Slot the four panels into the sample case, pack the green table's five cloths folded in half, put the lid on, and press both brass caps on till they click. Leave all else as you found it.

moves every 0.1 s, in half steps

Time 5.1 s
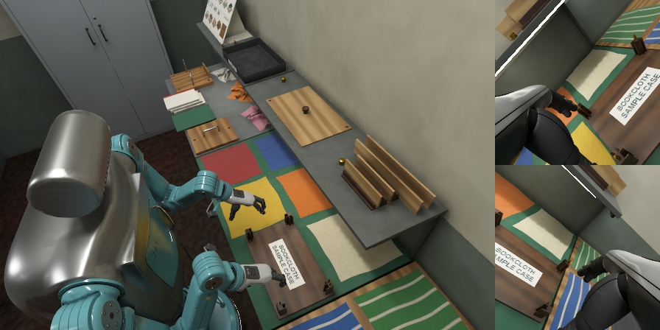C547 R483709325500600500598500519096t515488623i521606624m504606625e426717289 L472723393500600500402500481096t515512623i521394624m504394625e396718414

hold
R500496500 L500496500
R500486500e497486503 L500486500e496488491
R500472500e492472506 L500472500e494472485
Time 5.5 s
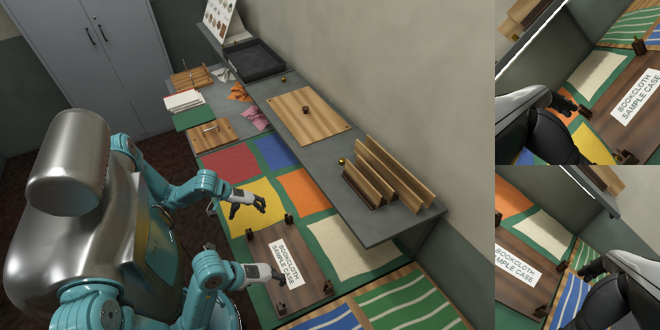C547 R483707325500600500598500519096t515488623i521606624m504606625e426716290 L472720393500600500402500481096t515512623i521394624m504394625e396717414

R500460500e492460506 L500460500e494460485
R498450501e499454507 L498452501e498458486
R500444500e504452509 L500446500e503456486
R500452500e499454507 L500450500e500456489
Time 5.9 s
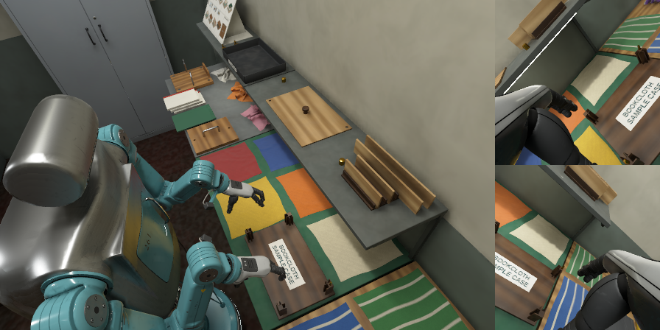C547 R483696325500600500598500519096t515488623i521606624m504606625e426706292 L472709393500600500402500481096t515512623i521394624m504394625e396708411

R500458500e494456502 L500458500e497456493
R500458500e494456502 L500458500e497458493
R500456500e496456502 L500456500e497458493
R500458500e494458502 L500458500e497458493
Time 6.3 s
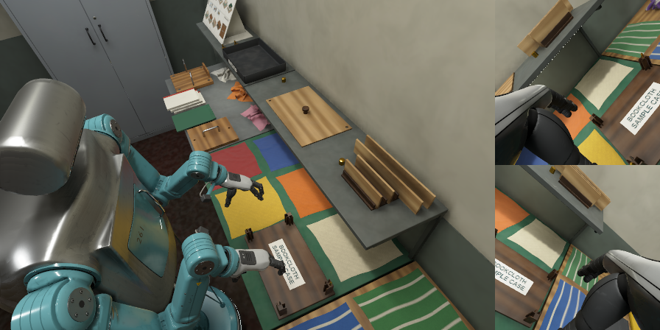C547 R482687325500600500598500519096t515488623i521606624m504606625e425697292 L472700393500600500402500481096t515512623i521394624m504394625e396699409

R500460500e494458500 L500460500e495458493
R500460500e494458500 L500458500e495458493
R500460500e494458500 L500458500e495458493
R500460500e494458502 L500460500e495458493
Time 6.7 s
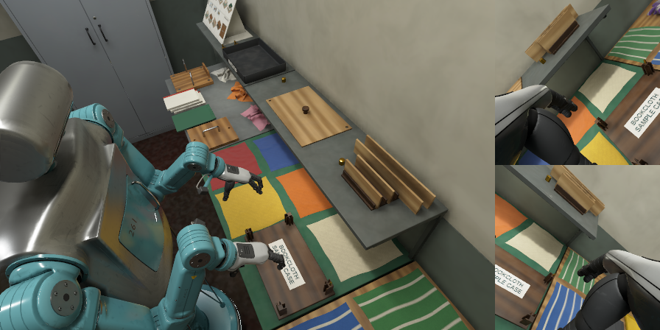C547 R482678325500600500598500519096t515488623i521606624m504606625e424687293 L472691393500600500402500481096t515512623i521394624m504394625e395689407

R500460500e494458502 L500462500e494458492
R500464500e490460502 L500466500e492458490
R500476500e485466500 L500476500e488464492
R500490500 Le492482492
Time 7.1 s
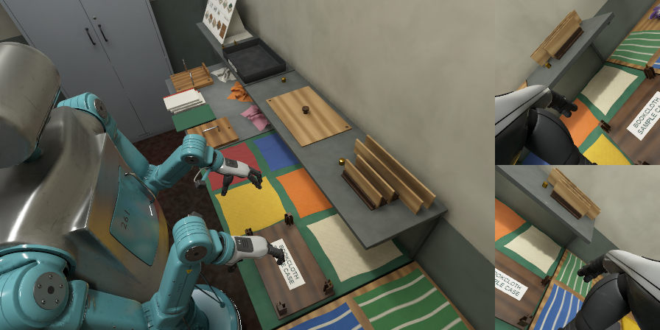C547 R482672325500600500598500519096t515488623i521606624m504606625e422679293 L472685393500600500402500481096t515512623i521394624m504394625e393681406

hold
hold
hold
hold
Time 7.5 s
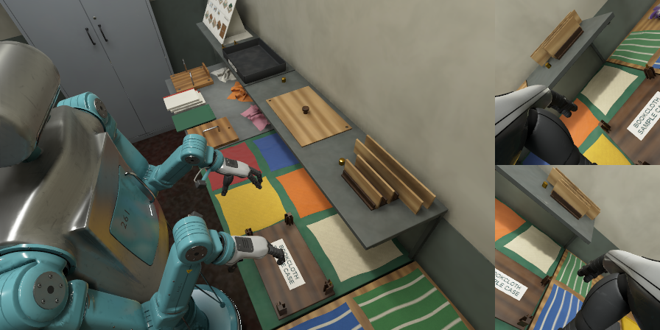C547 R483672325500600500598500519096t515488623i521606624m504606625e422678293 L472685393500600500402500481096t515512623i521394624m504394625e393680405

R509492505501500497500e516494491 L502488514501498497500e507498521
R520484511500498496500e534490483 L505478533502496495500e511494547
R531476517502496495500e547482483 L506470552503494492500e516490569
R538472523503496492500e555478486 L508462566503492492500e516484584
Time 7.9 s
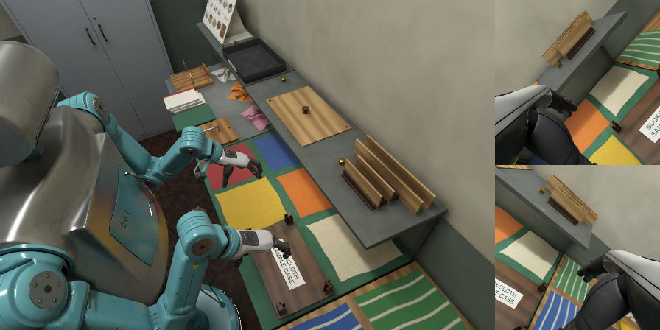C547 R488668328503600501598497520096t515488623i521606624m504606625e428676290 L473680402504600502403504478096t515512623i521394624m504394625e395679414

R543468525502496490500e560472482 L508454577502492490500e516478584
R548464526502496490500e565466479 L508450581504492490500e510480565
R548462527503494492500e564462477 L508450581504490490500e507484547
R548464527504494490500e562460476 L510450580504490488500
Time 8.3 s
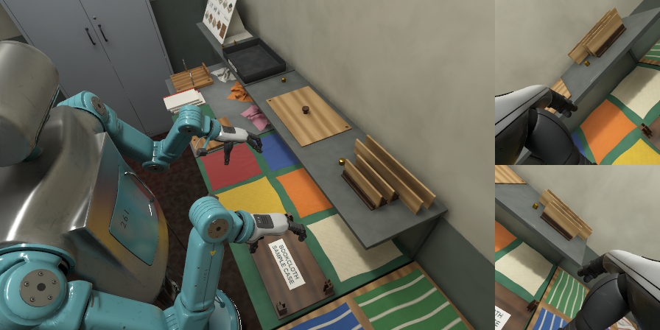C547 R498661334510600503597490524096t515488623i521606624m504606625e441669286 L475670419512599505405513471096t515512623i521394624m504394625e397675428

R548464526504496490500e557458476 L509452583505490487500
R548464526504496490500e549460488 L509452583506490489500
R548462527504494490500e544458492 L509450583506490489500
R548464527502494490500e540460496 L509452583504490490500
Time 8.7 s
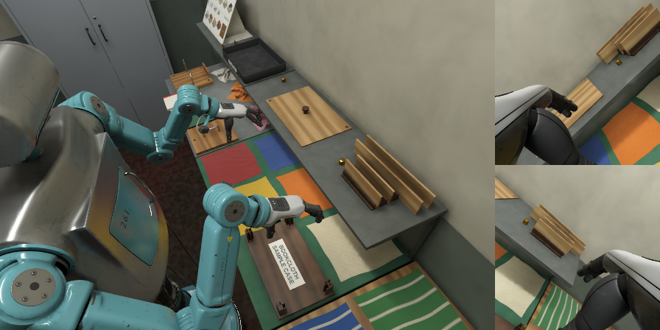C547 R509653340517598505595482527096t515488623i521606624m504606625e453660283 L478659437520597510409522465096t515512623i521394624m504394625e399671436

R548462526502496490500e532466508 L509452583504490490500
R548464527504496490500e525472518 L509452583505490487500
R548464527504496490500e527470513 L509450583505490487500
R548464527504494490500e531460502 L509450583505490487500
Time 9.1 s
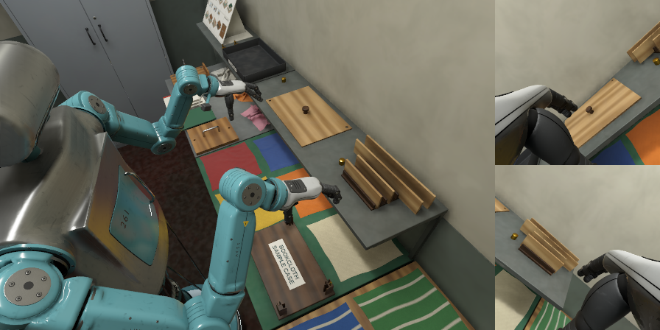C547 R519645345523597508592475529096t515488623i521606624m504606625e459653285 L480648455528595514414531460096t515512623i521394624m504394625e400667444

R548464527504494490500e529460503 L511450582506490489500
R548464526504496490500e522466510 L510452580506490489500
R540468524502496490500e521466509 L509456574504490490500
R535472522503496492500e522464500 L507462564502492490500
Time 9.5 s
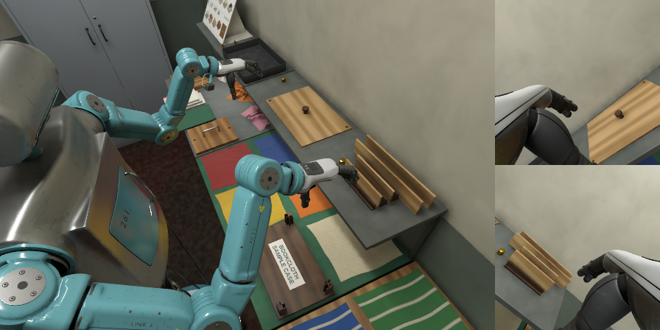C547 R529638351529595511589469532096t515488623i521606624m504606625e465645287 L482638472534592519420539455096t515512623i521394624m504394625e402661450

R528478514502498495500e515472500 L505472548503494492500
R521484509502498495500 L503480533504496494500
R510492504 L501490517
R503498501
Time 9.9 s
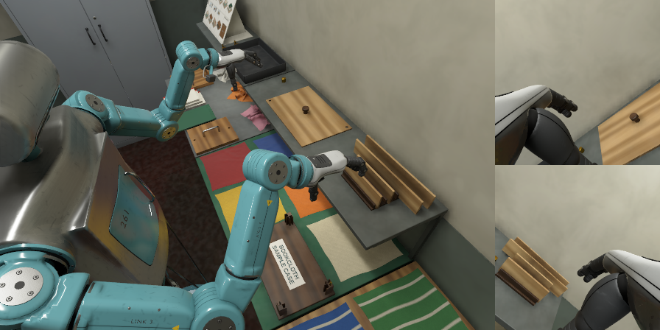C547 R533635353532594512588466533096t515488623i521606624m504606625e467641287 L483635478536591522422542454096t515512623i521394624m504394625e403659452

hold
hold
B503502504
B512508516
B523517531
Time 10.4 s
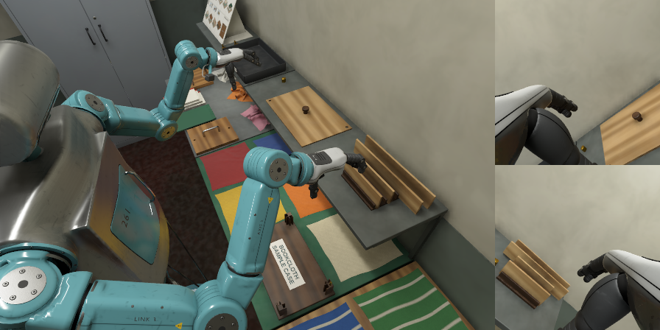C547 R534635357532594513587465534096t515488623i521606624m504606625e470641291 L481634481536590523423543452096t515512623i521394624m504394625e402659454

B533526545
B541532556
B544535561
B543534560
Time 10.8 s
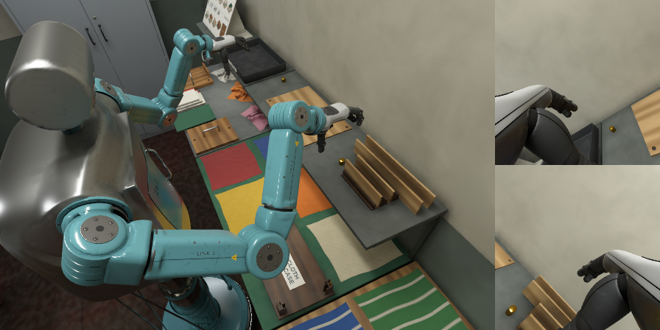C547 R544635400529594518581466548096t515488623i521606624m504606625e491641323 L472635513532591528432542440096t515512623i521394624m504394625e398659473

R497498499 B539530554
B532525545
B523517531
B511508515
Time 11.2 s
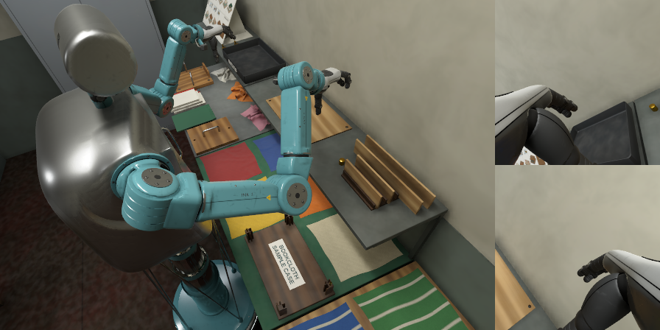C547 R547635437526594521573466559096t515488623i521606624m504606625e505641353 L459635540528591532441542431096t515512623i521394624m504394625e391659488

hold
hold
hold
hold
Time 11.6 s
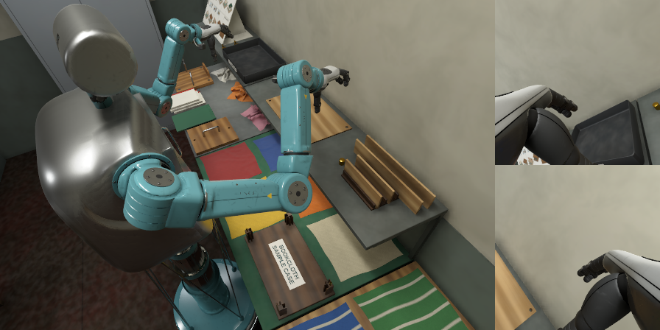C547 R546635436526594522573466559096t515488623i521606624m504606625e505641354 L458634538527590533441543431096t515512623i521394624m504394625e391659489

hold
hold
hold
R502502490498502501500t500504501i500497501m500496500 L500510485499502503500
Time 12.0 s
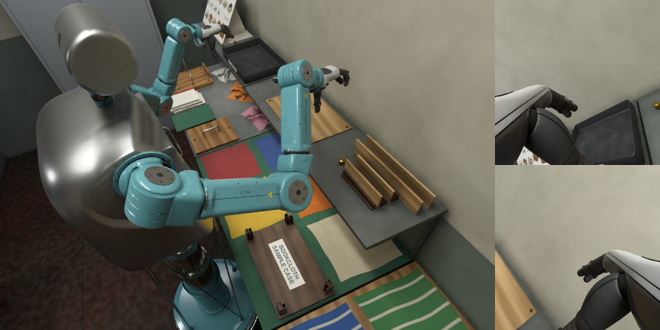C547 R546635437526594522573466560096t515488623i521606624m504606625e506641354 L458635539527591532441542431096t515512623i521394624m504394625e391659489

R506508484499502503500t500509501i500491501m500491500 L501526471497504503500
R509512475498504505500t500511501i500489501m500488500 L503540455495508504500
R511514465496506506500t500512500i500488500m500488500 L501548441496510506500
R513518460496508506500t500512500i500489500m500488500 L502556432495510509500
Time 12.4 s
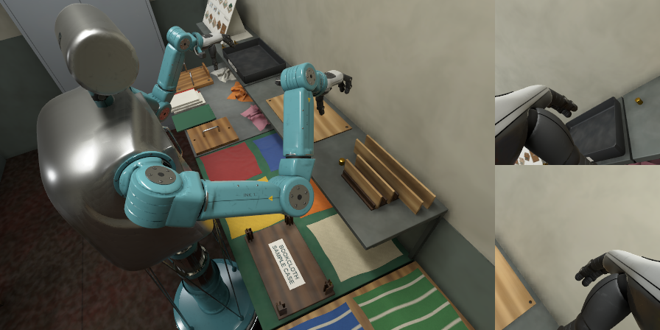C547 R548637432524595519575469558080t515499624i521594626m504595625e506642351 L459643530526592529437539433096t515512623i521394624m504394625e388664484

R513520460496508506500t500512500i500489500m500488500 L502562428493512509500
R515518459495508509500t500514500i500488500m500488500 L504562427493512509500
R515518459495506509500t500513500i500489500m500488500 L504562427493512509500
R516518456496506506500t500511500i500488500m500488500 L504562427492512508500
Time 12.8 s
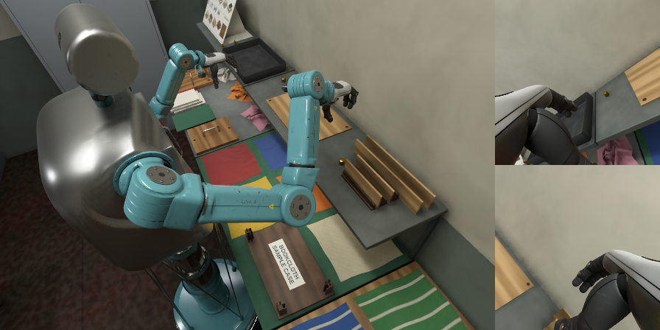C547 R551641423520597515580475555050t515515624i521580626m504580625e506644345 L459656514522595523429531437096t515512623i521394624m504394625e383670475

R515520457496508506500t500509500i500488500m500488500 L501562426494512507500
R515520457494508507500t500509500i500492500m500490500 L503562425495512509500
R515518459495508509500t500507500i500494500m500495500 L504562427493512509500
R517518458497508508500t500503500m500497500 L504564427493512509500
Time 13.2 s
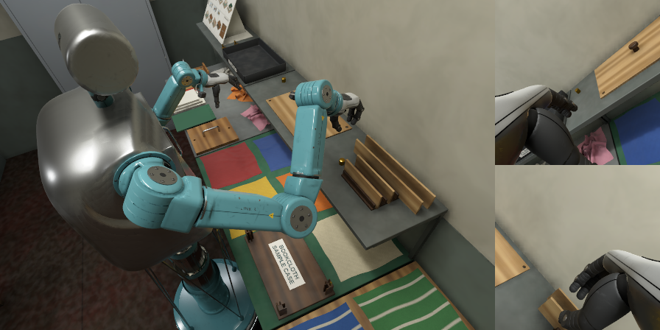C547 R554645414516598511584481551027t515525625i521568626m504567625e507645340 L459669498518597517422524443096t515512623i521394624m504394625e378675466

R515520459496508506500t500499500 L503564425493512509500
R515518457496508506500t500504499i500495499m500497499 L503562425493512509500
R515518457494506507500t500502500i500499500m500499500 L502562428492512508500
R515518459495506509500t500504499i500498499 L502562428492512508500
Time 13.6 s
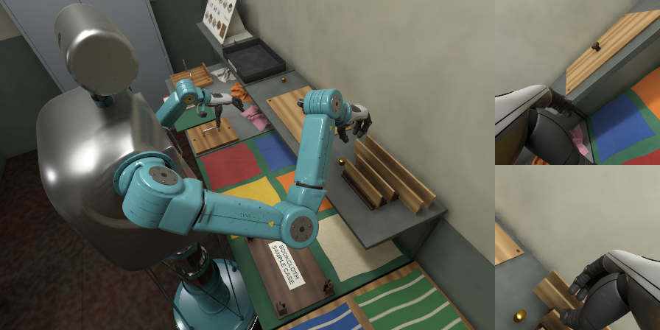C547 R557649404511599507587487547022t515528624i521564625m504565625e506646334 L460683482512599511416516449096t515512623i521394624m504394625e372678456

R515520459497508508500t500500501i500502500 L504562427495512509500
R515520457496508506500 L504562427495512509500
R515518457494508507500 L503562425492512508500
R515518459494508507500 L503564425492512508500
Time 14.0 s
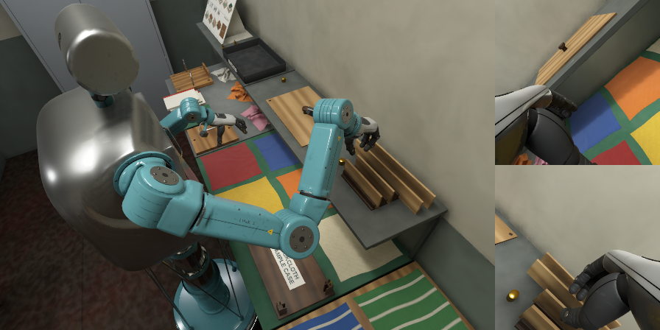C547 R560654395506600504591493542023t515528625i521566625m504566625e506647329 L460697466507600506411509456096t515512623i521394624m504394625e369680447

R515518459496508506500t500500499 L504562427493512509500
R514518462496506506500 L503556434495510509500
R512514467496506506500 L502548443496510506500e494500490
R509512475498504505500 L501536456495508504500e495498513
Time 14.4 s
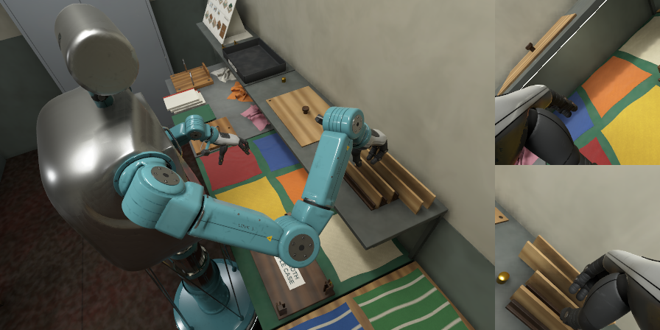C547 R563657387501600501593498537023t515528624i521566625m504566625e506647325 L461709451501600502407502463096t515512623i521394624m504394625e367680442

R506508482499502503500 L501526471e499498513
R503504492498502501500 L503512486498502501500e500500504
L500504496
hold
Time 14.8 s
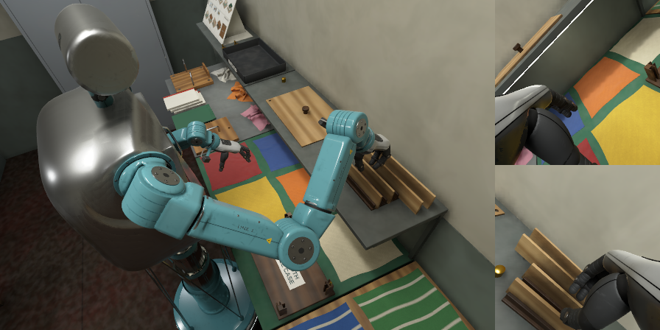C547 R564658384500600500593500536023t515528624i521566625m504566625e506647324 L461712447500600500406500465096t515512623i521394624m504394625e367680443

hold
R500512500
R502526499
R502538499
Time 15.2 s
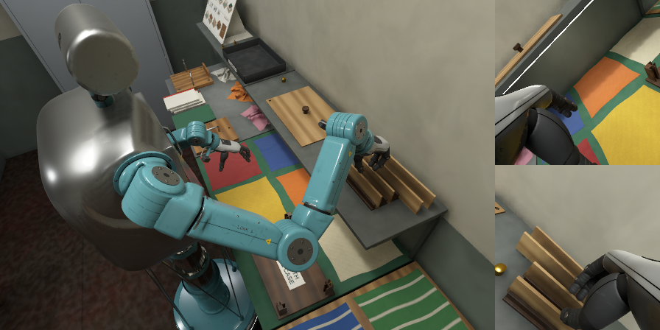C547 R564661384500600500593500536023t515528624i521566625m504566625e505648323 L461712447500600500406500465096t515512623i521394624m504394625e367680443

R502546499500498500500
R500550500
R500550500
R500540500
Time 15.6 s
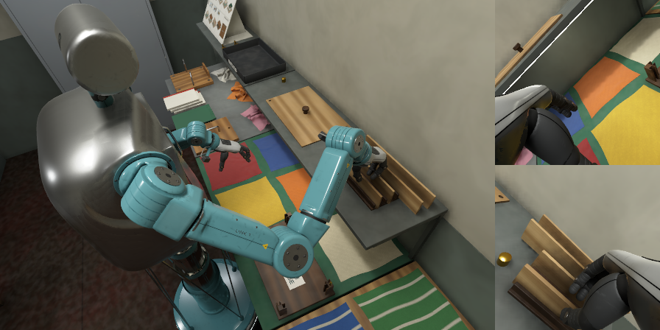C547 R564670384501600500593499537022t515528624i521566625m504565625e502652322 L461712447500600500406500465096t515512623i521394624m504394625e367680443

R499534498
R499534498m500502501
hold
Rm500504502
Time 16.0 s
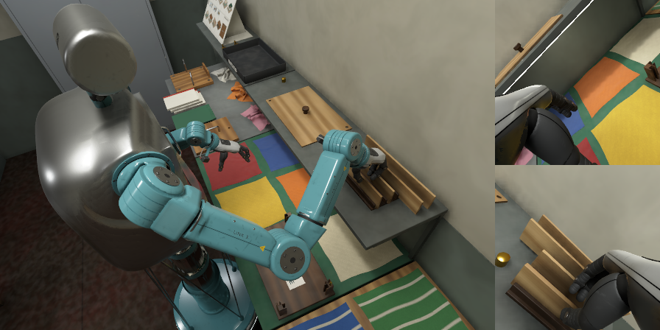C547 R564671385504600501593496537021t515528624i521566625m504563624e501653321 L460712447500600500406500465096t515512623i521394624m504394625e367680443

hold
Rt500501500i500498500m500502502
Rt500504500i500496500m500499501
hold
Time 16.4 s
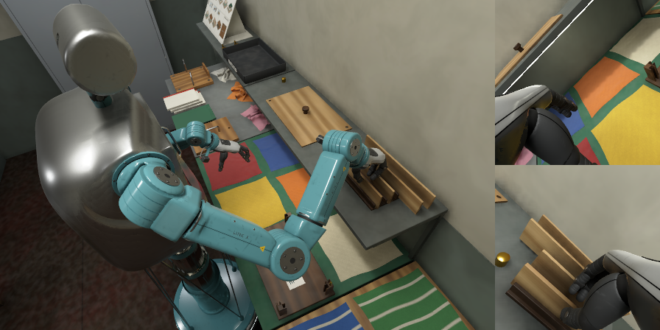C547 R564671385505600501593495537019t515529624i521564625m504563624e501653321 L460712447500600500406500465096t515512623i521394624m504394625e367680443

Ri500496500m500499501
Rt500503500i500496500m500499502
Rt500503500i500496500
Ri500496500m500500502
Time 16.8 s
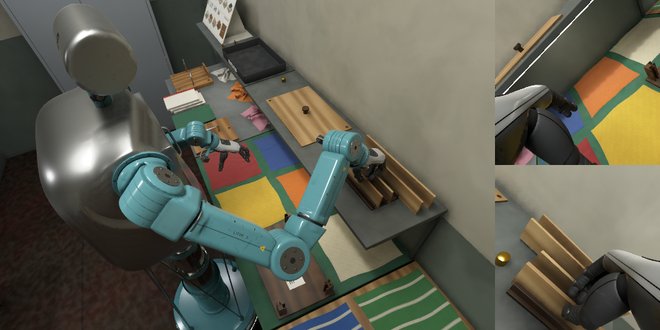C547 R564671385504600501593496537010t515533624i521559625m504557623e501653321 L460712447500600500406500465096t515512623i521394624m504394625e367680443

Rt500503500i500495500m500500502
Rt500503500i500495500m500497501
Rt500503501i500495500m500496501
Rt500504500i500495500m500496500
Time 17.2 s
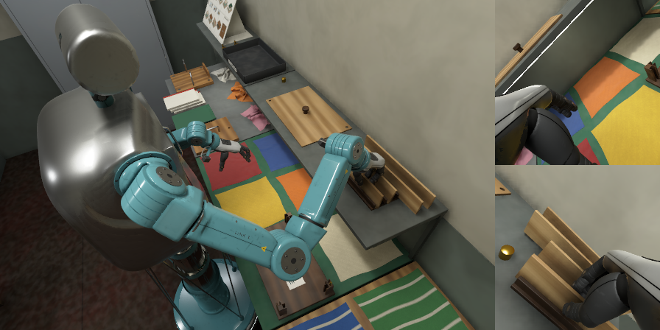C547 R564675384500600500593500537005t516536624i521555626m504556625e500654321 L461712447500600500406500465096t515512623i521394624m504394625e367680443

Rt500499500i500500499m500495500
Rt500506498i500496498m500498499
Rt501517493i499489495m500496497
Rt503528488i498484493m500494496
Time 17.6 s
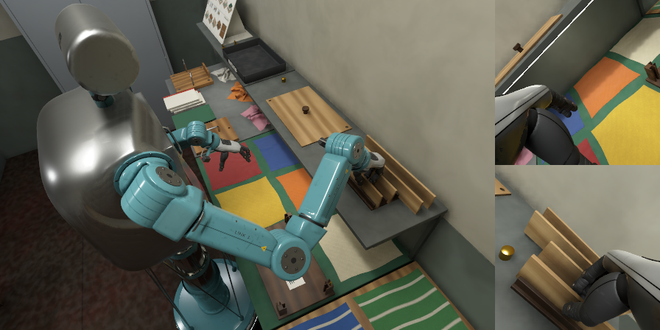C547 R564675384500600500593500537002t515536624i521553625m504554625e501654321 L461712447500600500406500465096t515512623i521394624m504394625e367680443

Rt503529487i498482492m500492496
Rt504527488
Ri502481491m501492496
Rt504526488
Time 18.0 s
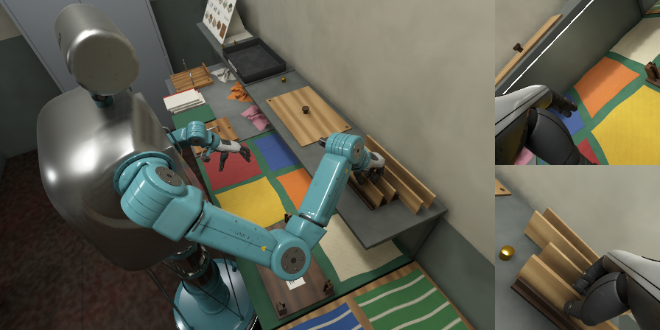C547 R564675384500600500593500537000t515538624i521553625m504554625e501654321 L461712447500600500406500465096t515512623i521394624m504394625e367680443

hold
hold
hold
hold
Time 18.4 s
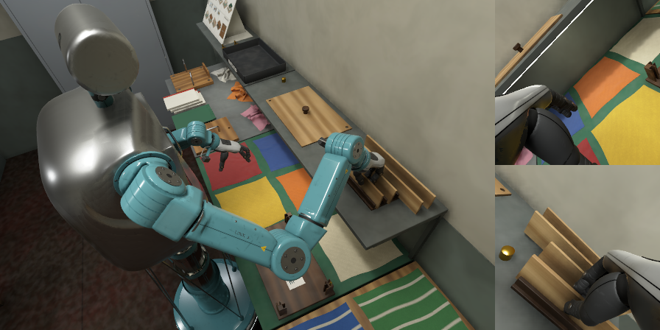C547 R564675384500600500593500537000t515538624i520553625m504554625e501654321 L461712447500600500406500465096t515512623i521394624m504394625e367680443

hold
hold
hold
hold
hold
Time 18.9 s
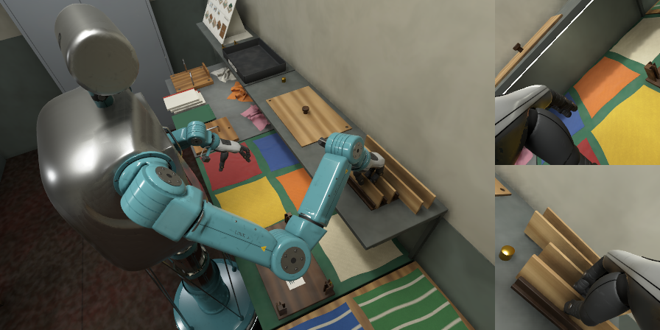C547 R564675384500600500593500537000t515538624i520553625m504554625e501654321 L461712447500600500406500465096t515512623i521394624m504394625e367680443

hold
hold
hold
hold
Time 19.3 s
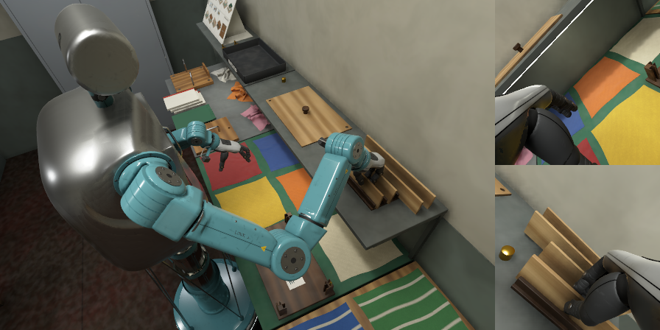C547 R564675384500600500593500537000t515538624i520553625m504554625e501654321 L461712447500600500406500465096t515512623i521394624m504394625e367680443

hold
hold
hold
hold
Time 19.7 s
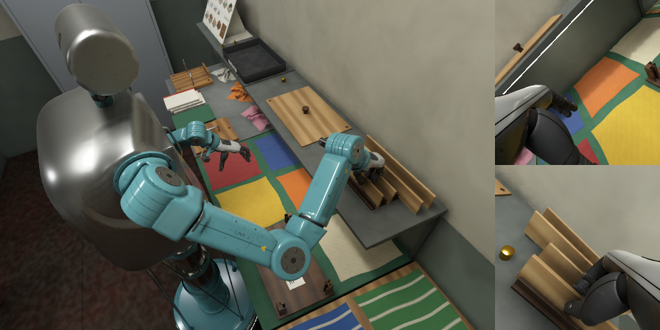C547 R564675384500600500593500537000t515538624i520553625m504554625e501654321 L461712447500600500406500465096t515512623i521394624m504394625e367680443

hold
hold
hold
hold
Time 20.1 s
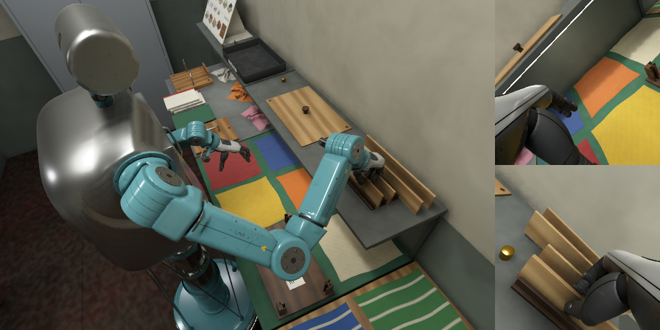C547 R564675384500600500593500537000t515538624i520553625m504554625e501654321 L461712447500600500406500465096t515512623i521394624m504394625e367680443

hold
hold
hold
R500494500
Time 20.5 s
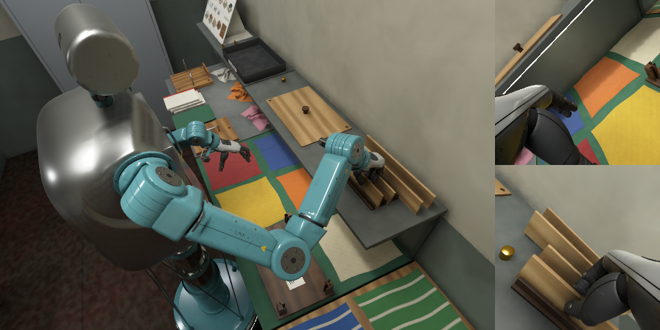C547 R564675384500600500593500537000t515538624i520553625m504554625e501654321 L461712447500600500406500465096t515512623i521394624m504394625e367680443

R500488500
R500480500e509488496
R500474500
R500466500
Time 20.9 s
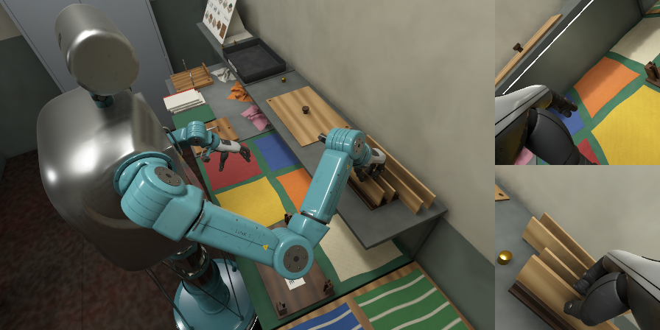C547 R564670384500600500593500537000t515538624i520553625m504554625e502652321 L461712447500600500406500465096t515512623i521394624m504394625e367680443

R500460500
R495456498
R489458494500498500500
R468470476500492500500
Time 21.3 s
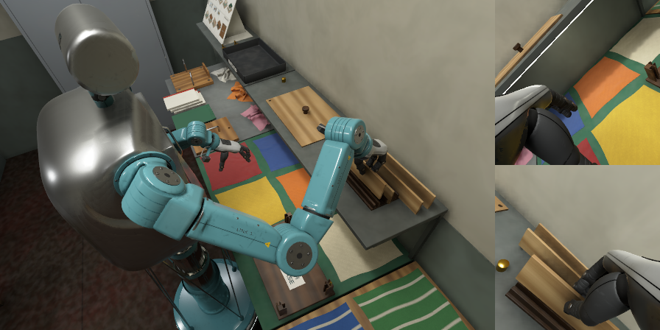C547 R562661383501600500592500538000t515538624i520553625m504554625e504649321 L461712447500600500406500465096t515512623i521394624m504394625e367680443

R445482458501486502500
R429496443501482502500
R424506437500480500500
R424514437498478501500
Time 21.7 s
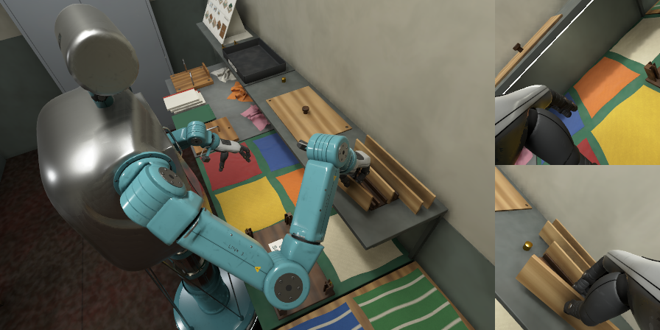C547 R547661371501600500587499550000t515538624i520553625m504554625e498651307 L461712447500600500406500465096t515512623i521394624m504394625e367680443

R425520436499476503500
R433530437499470503500
R443540441501466502500t502526488
R457548449501466502500
